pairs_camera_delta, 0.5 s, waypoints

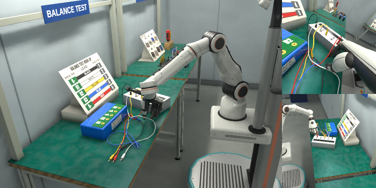R 25 128 1428, -17 86 48, 36 -41 84, 51, tips 21 59 177, 29 115 183, 6 146 180, -17 74 173, -39 81 155. Base. Camera 756, -5 -91 -42

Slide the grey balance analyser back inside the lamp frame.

position x=+24 y=-9 z=+13 rotation rx=-0.3 ry=-3.0 rz=-1.2 grip=+7 thumb thumb_x=+0 thumb_y=+0 thumb_z=+0 index index_x=+0 index_y=+6 index_z=-1 middle middle_x=-1 middle_y=+13 middle_z=-2 ring ring_x=+0 ring_y=+1 ring_z=+0 little little_x=-1 little_y=+1 little_z=+1 | base forward=+0 left=+1 turn_left=+0.1
